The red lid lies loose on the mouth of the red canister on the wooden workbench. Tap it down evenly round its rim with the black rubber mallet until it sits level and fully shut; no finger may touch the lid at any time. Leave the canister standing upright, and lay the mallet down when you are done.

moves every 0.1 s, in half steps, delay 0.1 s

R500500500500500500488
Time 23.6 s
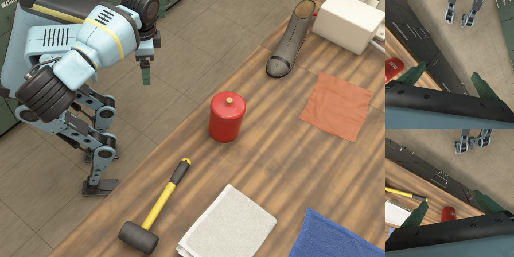C556 R471713444499600500488500599110e424671384 L478710511500600499488501599110e463670586

R507510476494516498500
R520524438485540497483
R528534412480554493500
R530538406479558492489
R529538408477560494500e489518487
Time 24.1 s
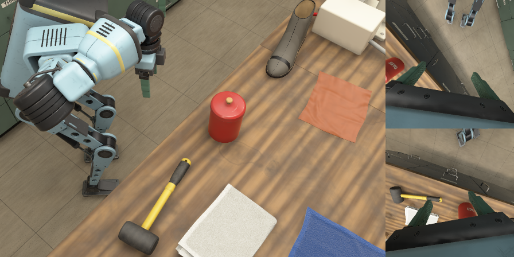C556 R475719430501599489518511598080e423675382 L478710511500600499488501599110e463670586

R527538407477560494489e483496500
R525538407477560494500e485490504
R525538407476560493500e491476513
R522540407476560493500e499468519
R520540406476560493500e508476516
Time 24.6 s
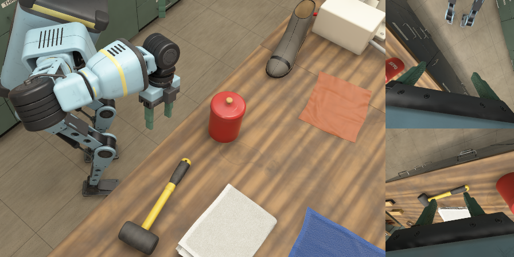C556 R482730406494595469567527569065e420675381 L478710511500600499488501599110e463670586

R518542410477560494500
R517546411477560494500
R514546412476560493500
R510550414476560493500
R505554417477560494500
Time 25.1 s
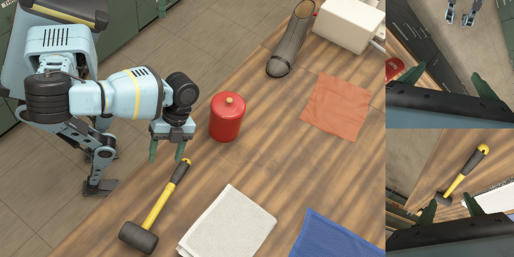C556 R486742382478588457594532516065e425672384 L478710511500600499488501599110e463670586

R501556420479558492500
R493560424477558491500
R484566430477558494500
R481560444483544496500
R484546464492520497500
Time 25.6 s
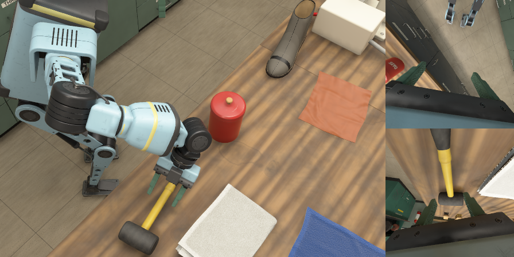C556 R483758361459580457588524460065e436679383 L478710511500600499488501599110e463670586

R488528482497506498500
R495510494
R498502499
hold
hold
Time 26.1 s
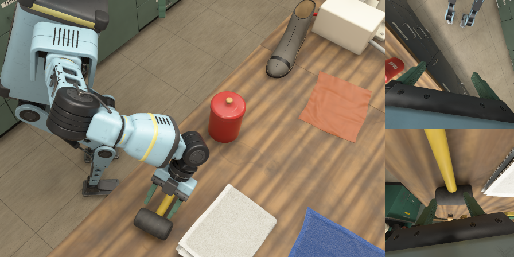C556 R481763358457580457586522454065e436683381 L478710511500600499488501599110e463670586

R509500511
R522500531500498500500
R533500540
R534500542500498500500
R525500530
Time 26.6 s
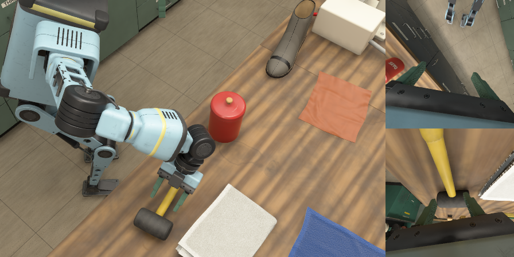C556 R486763364458580457587522455065e441682383 L478710511500600499488501599110e463670586

R510500514
hold
hold
R500504500500500500486
R495524494
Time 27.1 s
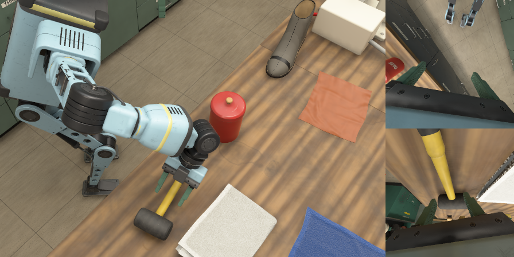C556 R488763367458580457587521455065e444682384 L478710511500600499488501599110e463670586

R489544487500500500481
R486548482
R484538484
R490518490
hold
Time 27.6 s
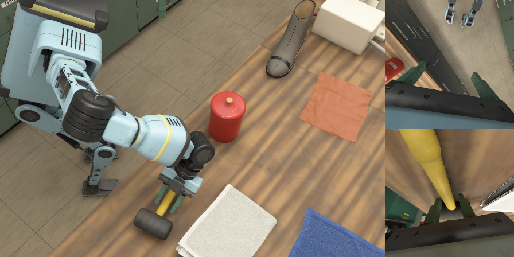C556 R485773364458580457587522455041e444686382 L478710511500600499488501599110e463670586

R500500500
R500500500500500500460
hold
hold
hold
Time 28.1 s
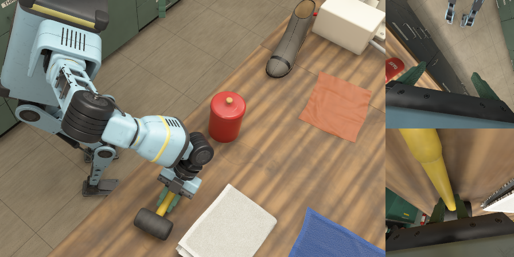C556 R485773364458580457587522455024e444687382 L478710511500600499488501599110e463670586

hold
hold
R502470501
R503440502501498498500
R507422505497490493500
R507424507494482488500
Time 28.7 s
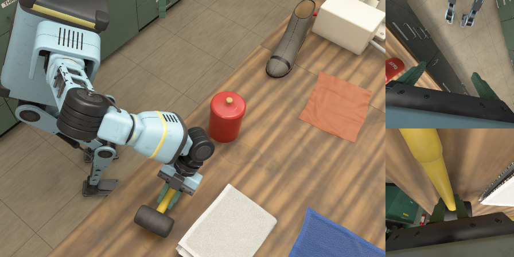C556 R486765364460581457588521457024e441684382 L478710511500600499488501599110e463670586

R510436507493476483500
R511452508492472480500
R511460508494472481500
R513460509495472479500
R513462512496472478500
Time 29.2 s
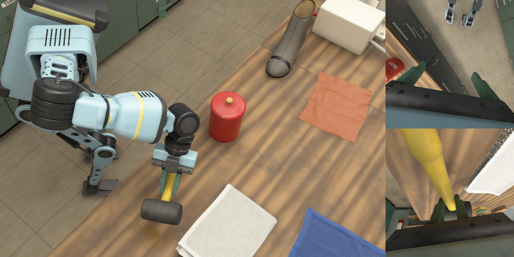C556 R489751366487583446598502480024e428675382 L478710511500600499488501599110e463670586

R514462515498472479500
R516462516498472479500
R516464519500472480500
R517464522501472478500
R517464522503472478500
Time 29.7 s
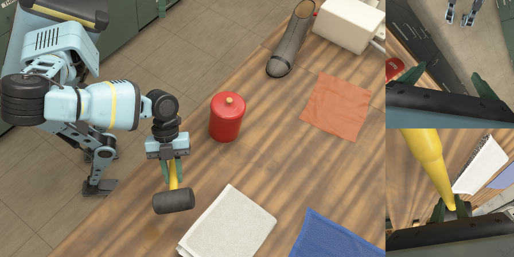C556 R493742370519583447598482507024e413672382 L478710511500600499488501599110e463670586

R517466524503470478500
R517466527505470479500
R518468530505472479500
R520468531508472479500
R518470533510472480500
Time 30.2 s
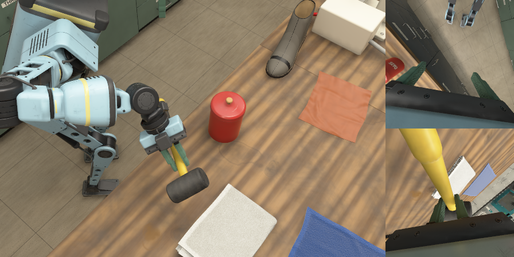C556 R499734378548578461587462531024e399674381 L478710511500600499488501599110e463670586

R517472534510472480500
R518474537511472481500
R518474537511470481500
R518476537513472482500
R519476538514472483500
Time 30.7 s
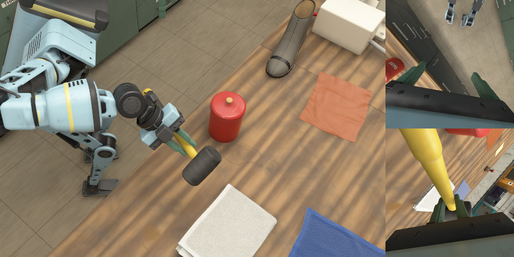C556 R504727387569571486567443548024e390681380 L478710511500600499488501599110e463670586

R518478540514472483500
R518480540516472484500
R515482540518472486500
R517482542518472486500
R517482542518472486500
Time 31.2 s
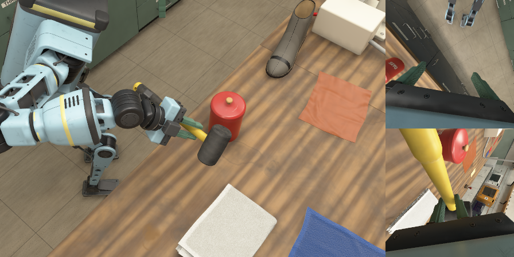C556 R509722399578560517545427552024e389692376 L478710511500600499488501599110e463670586

R516484543519472487500
R514488542520472490500
R514488542521472491500
R514488542521472491500
R515490545520472492500
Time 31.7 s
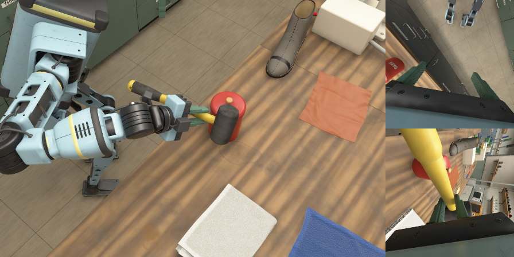C556 R513719410574546549523414545024e396705371 L478710511500600499488501599110e463670586

R515492545521472495500
R515492548522472496500
R519496556520478497500
R523498561514484498500
R515498540507492497500
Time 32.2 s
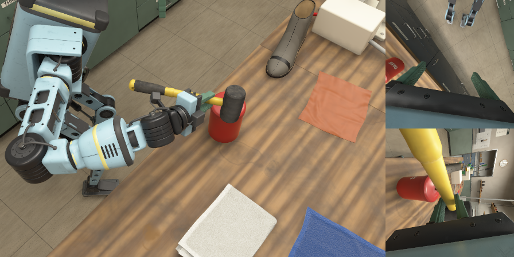C556 R518718424561532573511406532024e408712369 L478710511500600499488501599110e463670586

R505498513
R498498499501500498500
R498498499
hold
R500506503
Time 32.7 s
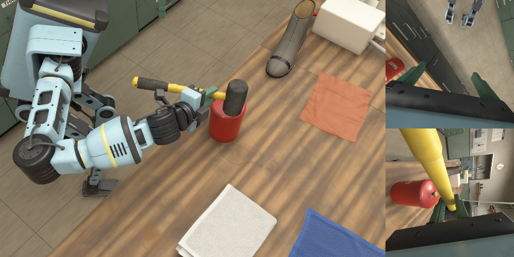C556 R520718428559530575510405531024e412713369 L478710511500600499488501599110e463670586

R499546504
R499580504
R500562503
R502516501
R505466503
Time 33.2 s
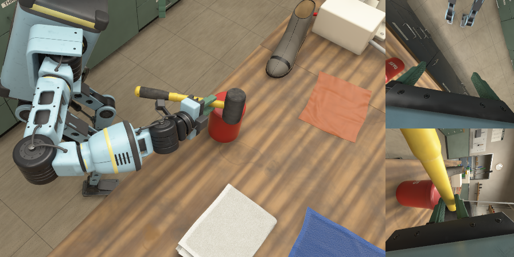C556 R520729428560528575507405530024e411714369 L478710511500600499488501599110e463670586

R517428507499498504500
R540438516
R554482524
R540540516
R515576503
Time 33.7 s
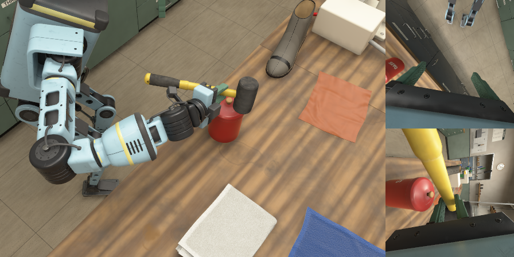C556 R529721432559530575509405531023e421715369 L478710511500600499488501599110e463670586

R500560497
R497512500
R498464513
R500426532
R504436564
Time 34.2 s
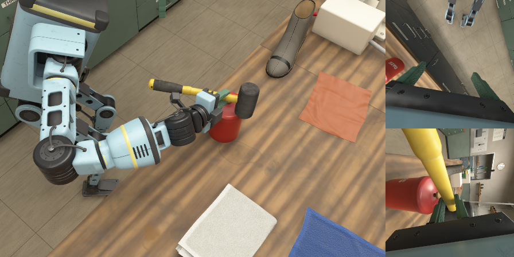C556 R530725434559530575509405530024e423716370 L478710511500600499488501599110e463670586

R505486590
R505544575
R504578540
R501560513
R496512502
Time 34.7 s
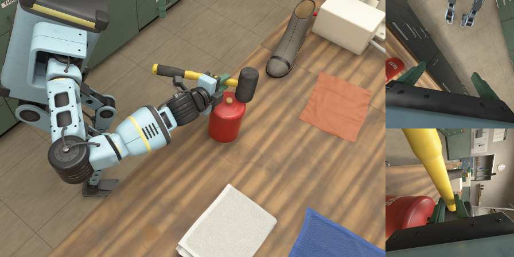C556 R531730450559529575508405530024e430718371 L478710511500600499488501599110e463670586

R490466500
R478428507
R454432519
R435478532
R455538525
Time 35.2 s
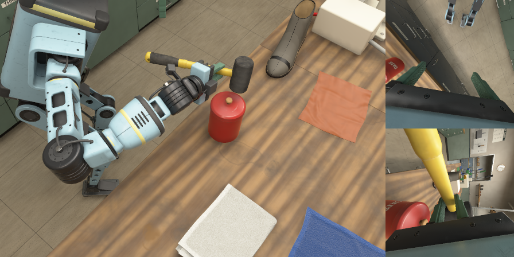C556 R524720453559530575509405531023e428716371 L478710511500600499488501599110e463670586

R486578510
R501562498
R500514497
R490462490
R478424482e479492495
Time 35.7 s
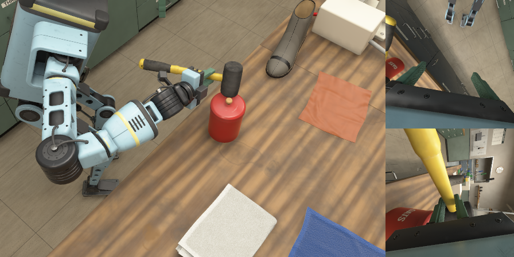C556 R519730456559529576508405530023e424716370 L478710511500600499488501599110e463670586

R450432470e443492494
R431476463
R451536472
R483576490
R503562500
